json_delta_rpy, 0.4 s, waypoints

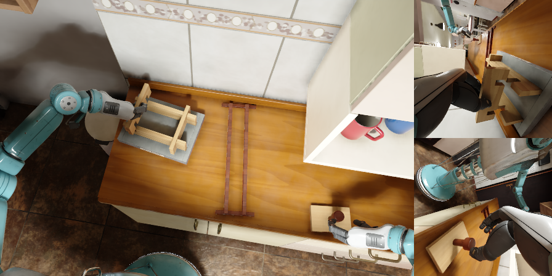R 372 -550 114, 49 14 -86, -27 96 0, 49, tips 15 15 124, 21 79 125, 4 79 125. L 621 103 130, 59 -21 -78, 24 97 -8, 8, tips 15 -39 125, 22 -63 128, 4 -62 128. Base. Camera 202 -178 1044, 36 5 -93, 16 -99 1

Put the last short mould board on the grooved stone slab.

{"right": {"position": {"x": 9.9, "y": 1.6, "z": -15.0}, "rotation": {"roll": -0.1, "pitch": 0.1, "yaw": 0.0}, "thumb": {"thumb_x": -0.1, "thumb_y": -0.6, "thumb_z": 0.0}, "index": {"index_x": 0.0, "index_y": 1.1, "index_z": 0.0}, "middle": {"middle_x": 0.0, "middle_y": -0.1, "middle_z": 0.1}}, "left": {"position": {"x": -0.3, "y": 2.0, "z": -10.0}, "rotation": {"roll": 1.5, "pitch": -0.2, "yaw": -1.5}, "grip": 0.00, "thumb": {"thumb_x": 0.1, "thumb_y": -8.9, "thumb_z": -2.8}, "index": {"index_x": -0.7, "index_y": 4.7, "index_z": -1.7}, "middle": {"middle_x": 0.4, "middle_y": 4.5, "middle_z": -2.6}}, "base": {"forward": 0.0, "left": 0.1, "turn_left": 0.0}}
